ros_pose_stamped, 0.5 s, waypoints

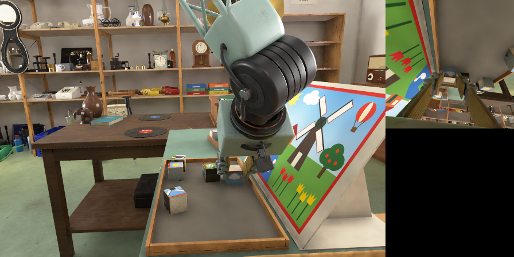R 879 -41 54, 1 71 -71, -100 1 0, 44. Camera 760 -625 307, 2 97 -24, 100 -3 -3
pose: {position: {x: 0.8793, y: -0.0410, z: 0.0541}, orientation: {x: -0.650, y: 0.656, z: 0.269, w: 0.272}}
gripper: {position: 0.0437}

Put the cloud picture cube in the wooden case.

pose: {position: {x: 0.8786, y: -0.0398, z: 0.0701}, orientation: {x: -0.657, y: 0.653, z: 0.262, w: 0.271}}
gripper: {position: 0.0294}
